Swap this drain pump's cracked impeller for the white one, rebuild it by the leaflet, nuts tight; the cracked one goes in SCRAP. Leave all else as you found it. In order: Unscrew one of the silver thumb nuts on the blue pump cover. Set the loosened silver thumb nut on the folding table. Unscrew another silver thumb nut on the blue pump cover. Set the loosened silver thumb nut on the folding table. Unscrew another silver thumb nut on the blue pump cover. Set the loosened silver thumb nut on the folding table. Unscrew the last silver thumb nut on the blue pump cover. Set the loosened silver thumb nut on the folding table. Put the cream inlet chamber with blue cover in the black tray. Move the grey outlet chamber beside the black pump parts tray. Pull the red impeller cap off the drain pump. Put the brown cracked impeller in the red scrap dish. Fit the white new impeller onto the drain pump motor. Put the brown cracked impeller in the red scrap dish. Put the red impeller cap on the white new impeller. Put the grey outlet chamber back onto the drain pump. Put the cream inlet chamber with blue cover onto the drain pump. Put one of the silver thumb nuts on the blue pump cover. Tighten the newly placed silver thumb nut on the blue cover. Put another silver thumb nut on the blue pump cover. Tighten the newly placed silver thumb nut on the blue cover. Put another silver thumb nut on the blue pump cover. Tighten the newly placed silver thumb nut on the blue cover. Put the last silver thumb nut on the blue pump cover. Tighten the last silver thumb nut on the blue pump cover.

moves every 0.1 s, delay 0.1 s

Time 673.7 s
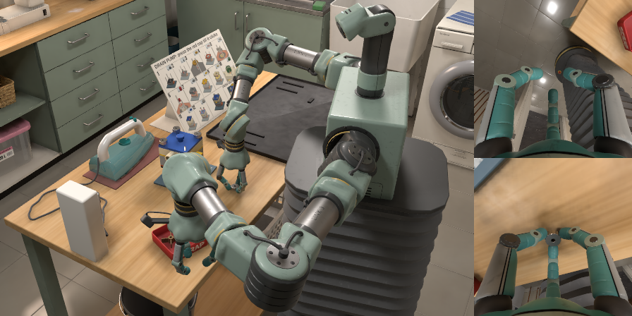C535 R501757586500600500600500506023t500481647i517510647m483510647e524659640 L479705453500600500452500587037t500527646i523487646m477487646e519655396

Rt500508496i490494495m509494495
Rt500511495i485491493m513492493
hold
R501495500m512493494
R501489500i488493494
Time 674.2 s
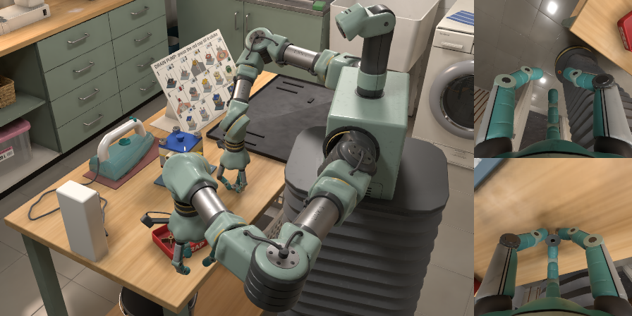C535 R501757586500600500600500506020t500482646i515509646m484509646e525659640 L479705453500600500452500587037t500527646i523487646m477487646e519655396

R500479500500499501500
R499468501500497501500
R496457502500489500500
R491449502500478500500
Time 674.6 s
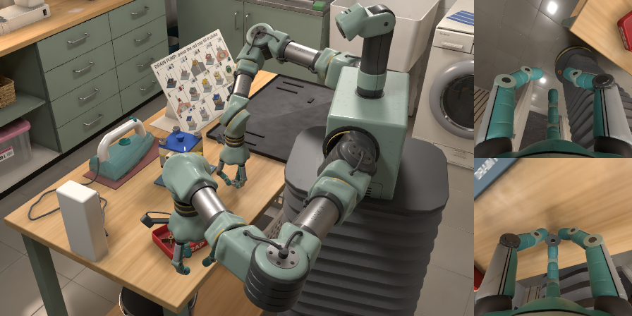C535 R501751586499600500600501507020t500482646i515509646m484509646e525656641 L479705453500600500452500587037t500527646i523487646m477487646e519655396

R484444504500463500500
R478442505500451500500
R473441506500441500500
R470442506500436500500t500512494i485491491m516492491
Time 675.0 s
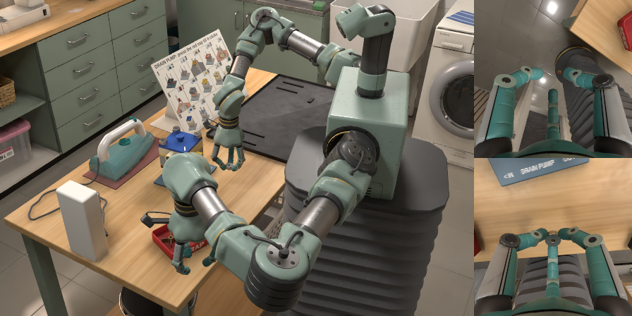C535 R496735587500600500590501544020t500482646i515509646m484509646e527643641 L479705453500600500452500587037t500527646i523487646m477487646e519655396

R469445506500433500500t500513493i483490490m517491490
R468448506500432500500t500514493i482490489m518490490
R468456506500430500500
R468464506500429500500
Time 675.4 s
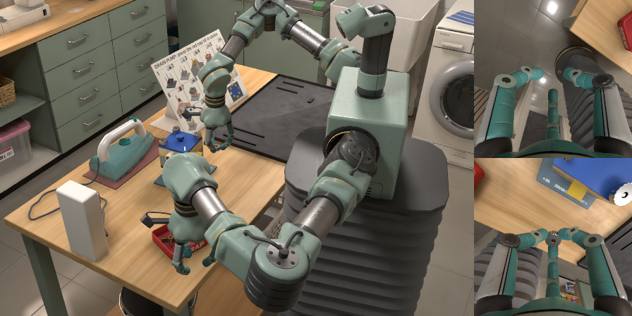C535 R486718589500600500541500591019t500483646i515509646m484509646e529631637 L479705453500600500452500587037t500527646i523487646m477487646e519655396

R468476506500428500500
R467486507500428501500
R467493507500428501500
R467497507500429501500
